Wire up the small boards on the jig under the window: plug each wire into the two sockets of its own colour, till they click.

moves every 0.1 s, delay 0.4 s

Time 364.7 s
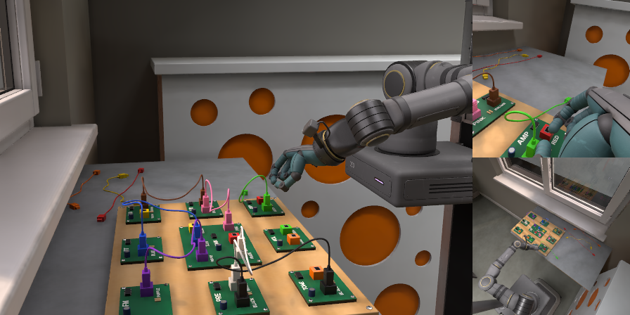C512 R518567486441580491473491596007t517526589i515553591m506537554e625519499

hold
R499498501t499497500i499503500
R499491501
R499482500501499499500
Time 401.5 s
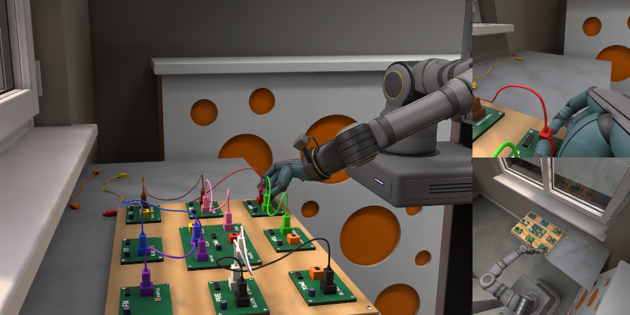C512 R512575496431571488476493597006t517526589i515551591m505538553e621514499

R514478504t499501500i500502500m500499503
R510483503t497502500m500500505
Rt496501501m500500505
R502495502m500500505
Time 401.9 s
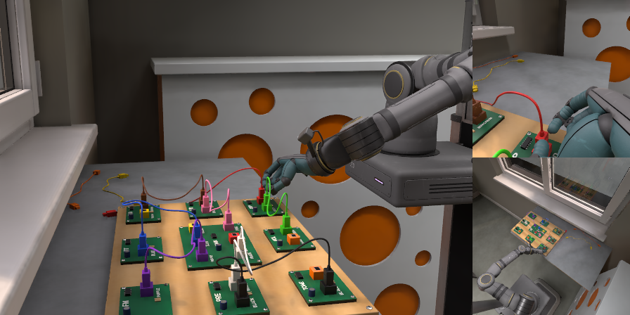C512 R514571496430571487475493597008t519524589i515552591m505538553e622509500

R500498501i499500500m500499504
Rm500499504
Rt499500500
hold
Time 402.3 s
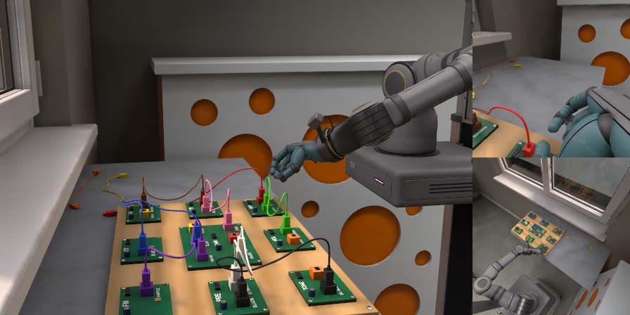C512 R518565497431571487476493597008t517525590i515554591m505538557e626505503

R499495501
R499487501
R500474501e498477509
R500462501e495465514
R499457501e492458518
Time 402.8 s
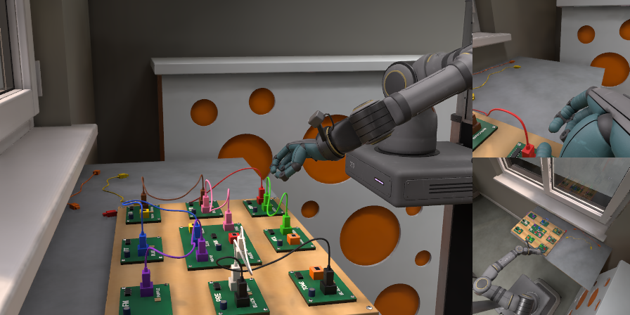C512 R518565497431571488476493597008t515525590i515554592m505536562e626505503

R499458501e492461519
R498465501e492469517
R499472501e494476514
R499481501
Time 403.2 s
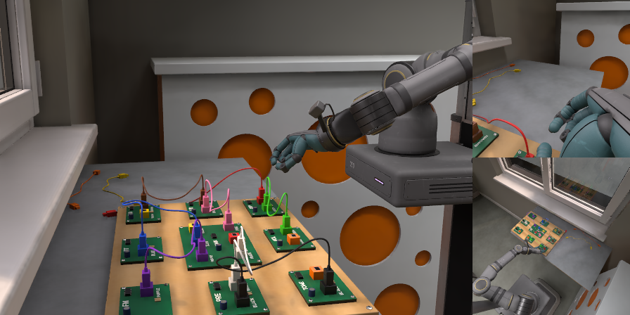C512 R518559497431571488476493597008t514525590i515554592m505536562e626500505

R499489501
hold
hold
hold
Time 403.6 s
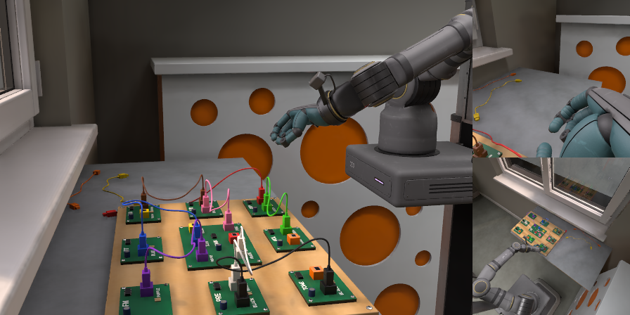C512 R518548497431571487476493597008t514525590i515554592m505536562e624489511

hold
Re495494503
Re487485508
Re480477513
Re475473516
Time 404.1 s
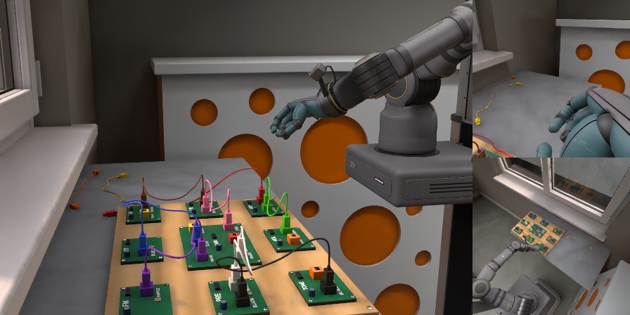C512 R518545497430571488476493597008t514525590i515554592m505536562e624487512

Re474474516
hold
hold
hold
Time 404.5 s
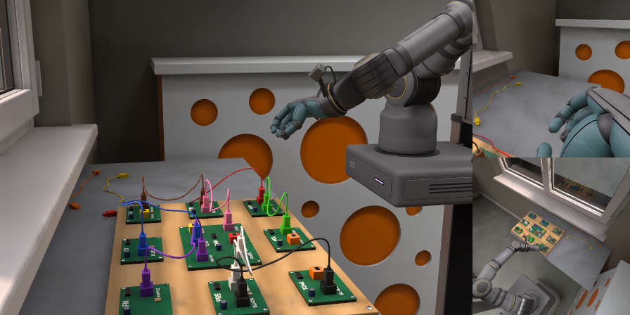C512 R518545497431571488476493597008t514525590i515554592m505536562e621484513

hold
hold
hold
B506499501
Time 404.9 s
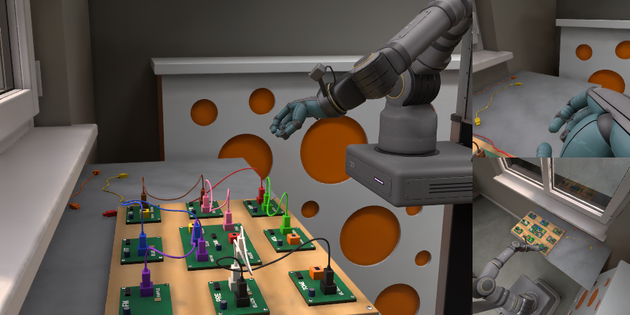C512 R518545497430571488476493597008t514525590i515554592m505536562e615478517

B520498502
B536497503
B548496504
B549496505
B541497504
B525498503
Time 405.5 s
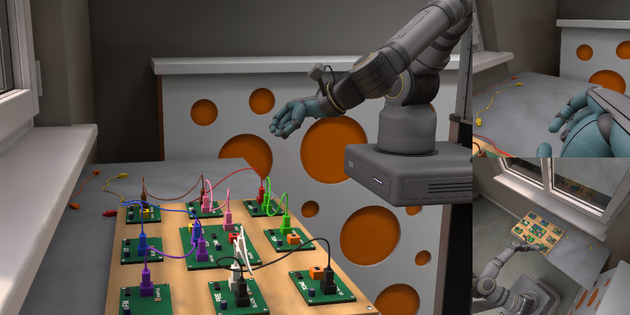C512 R517545497430571487475493597008t514525590i515554592m505536562e612478517

R502498500500500500500
R502498501
hold
hold
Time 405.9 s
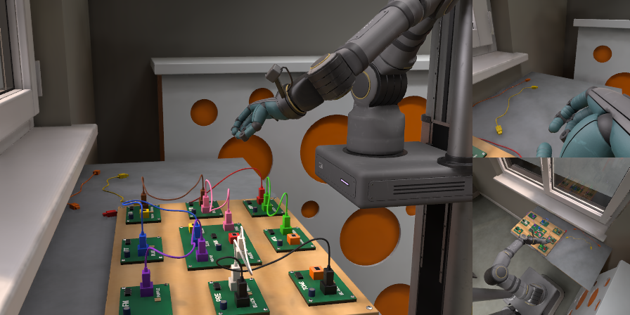C512 R498545494431571487474493596008t514525590i515554592m505536562e594478516

hold
R499500501
hold
hold
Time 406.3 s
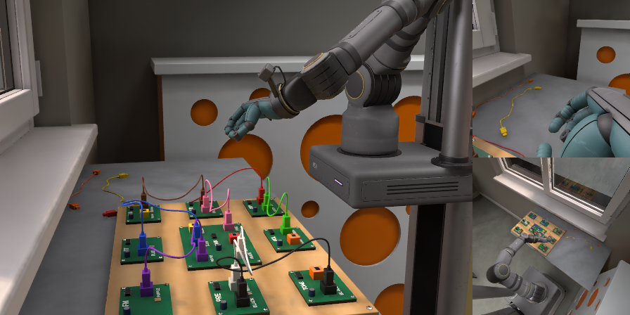C512 R496545493431571487474493596008t514525590i515554592m505536562e592477515

R491500501e499505495
R482500502e496509489
R466499502500499498500e485510485
R452499502501498495500
R439499503502496491500
R430499503502494489500
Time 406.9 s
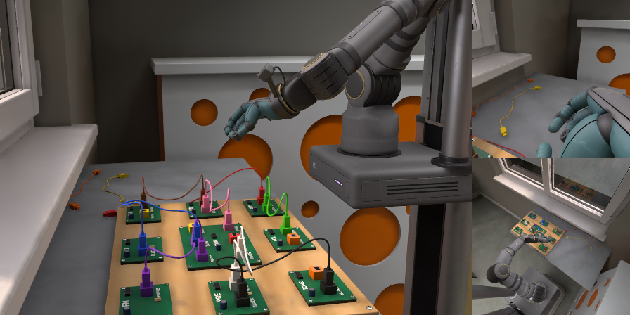C512 R496545493431571487474493596008t514525590i515554592m505536562e592478515

R426498504502493487500
R424498503502493487500
R423497504502493486500
R423499504503493486500
